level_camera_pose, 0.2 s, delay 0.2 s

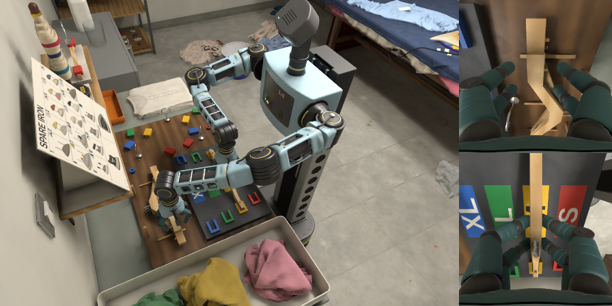R 0 981 774, -1 100 2, 90 0 43, 7, tips 19 -11 130, 19 12 130, -19 12 130, -19 -11 130. L -182 994 554, 0 100 0, -91 0 -42, 54, tips 19 35 131, 19 -35 131, -19 -35 131, -19 35 131. Base. Camera 1091, 1 75 66, 100 -2 0
R500745444499600502590500543007t500500500i500500500m500500500r500500500 L455749389500600500409500458054t500500500i500500500m500500500r500500500 B500500500

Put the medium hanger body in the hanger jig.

R500747444501600500590499544000t500525485i500463474m500463474r500535475 L455749388500600500409500458054t500500501i500499500r500501500
